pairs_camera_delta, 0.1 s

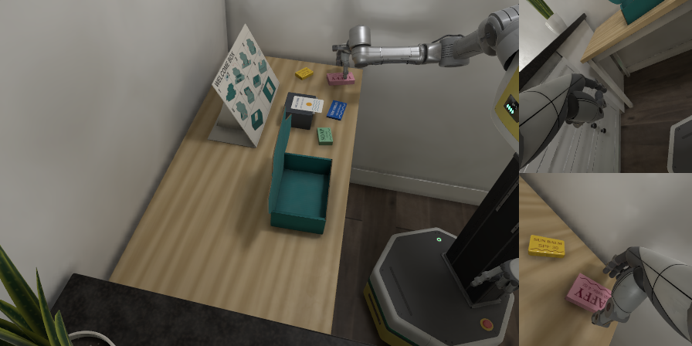R 347 -437 1669, 1 66 75, -3 -75 66, 81, tips 11 3 134, 25 99 135, 7 99 135, -11 101 131. L 648 303 1072, -9 68 73, 98 -8 19, 0, tips 27 -85 102, 31 -119 131, 5 -44 69, -11 -40 63. Base. Camera 1806, 0 -66 -75

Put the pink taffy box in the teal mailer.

R: position x=+1 y=+21 z=+22 rotation rx=+0.1 ry=+0.6 rz=+0.7 grip=-18 thumb thumb_x=+2 thumb_y=+10 thumb_z=+0 index index_x=+0 index_y=-11 index_z=+0 middle middle_x=+0 middle_y=-11 middle_z=+0 ring ring_x=+0 ring_y=-11 ring_z=+0 | L: position x=+0 y=+0 z=+0 rotation rx=+0.1 ry=+0.0 rz=+0.0 thumb thumb_x=+0 thumb_y=-1 thumb_z=+0 index index_x=+0 index_y=+1 index_z=+0 middle middle_x=+0 middle_y=+0 middle_z=+0 ring ring_x=+0 ring_y=+0 ring_z=+0 | base forward=+0 left=+0 turn_left=+0.0
